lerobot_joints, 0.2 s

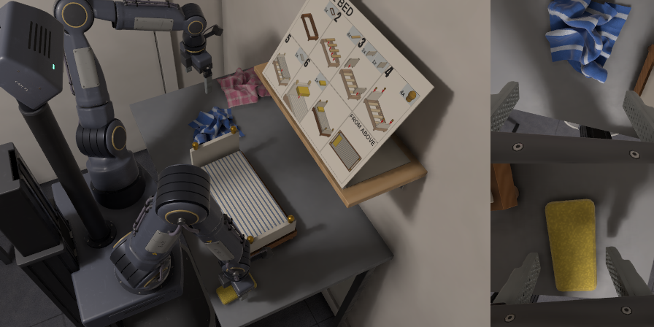R joints -19 21 -44 140 1 17 -31, 274 -273 801, 2 7 -100, 13 -99 -7, 68. L joints 51 10 50 100 -29 75 18, 398 328 1003, 0 0 -100, 21 -98 0, 108. Torso joints 460. Base. Camera 96 -719 2019, 24 54 -81, 92 -40 1
{"right_j1.pos": -19.1, "right_j2.pos": 21.0, "right_j3.pos": -44.4, "right_j4.pos": 139.6, "right_j5.pos": 1.2, "right_j6.pos": 17.4, "right_j7.pos": -30.9, "right_grip.pos": 62, "left_j1.pos": 51.2, "left_j2.pos": 10.1, "left_j3.pos": 49.6, "left_j4.pos": 99.9, "left_j5.pos": -28.7, "left_j6.pos": 74.8, "left_j7.pos": 18.2, "left_grip.pos": 99, "t1.pos": 460.4, "forward.pos": 0.0, "left.pos": 0.0, "turn_left.pos": 0.0}

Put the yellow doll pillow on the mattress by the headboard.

{"right_j1.pos": -9.2, "right_j2.pos": 23.4, "right_j3.pos": -36.4, "right_j4.pos": 141.0, "right_j5.pos": 4.9, "right_j6.pos": 10.1, "right_j7.pos": -35.9, "right_grip.pos": 62, "left_j1.pos": 51.1, "left_j2.pos": 10.1, "left_j3.pos": 49.6, "left_j4.pos": 99.9, "left_j5.pos": -28.8, "left_j6.pos": 74.7, "left_j7.pos": 18.2, "left_grip.pos": 99, "t1.pos": 460.5, "forward.pos": 0.0, "left.pos": 0.0, "turn_left.pos": 0.0}
